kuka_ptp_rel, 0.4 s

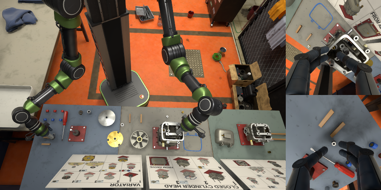R joints 67 11 82 40 -90 95, 323 -618 51, 0 0 -100, -94 -33 0, 25, tips 0 -22 145, 12 20 147, -12 20 147. L joints -10 42 68 38 -94 116, 696 45 252, 0 0 -100, 14 -99 0, 18, tips 0 16 144, 12 -19 147, -12 -19 146. Torso joints 712. Base. Camera 740 -253 1080, -34 23 -91, 48 88 4

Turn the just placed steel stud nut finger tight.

R: PTP_REL {A1 0.15, A2 -0.01, A3 0.02, A4 0.08, A5 -0.10, A6 -0.11}
R: GRIP(26.2)
L: PTP_REL {A1 0.01, A2 1.96, A3 -3.47, A4 -0.07, A5 1.22, A6 -0.97}
L: GRIP(21.0)
L: SET_thumb({thumb_x 0.0, thumb_y 4.4, thumb_z 0.9})
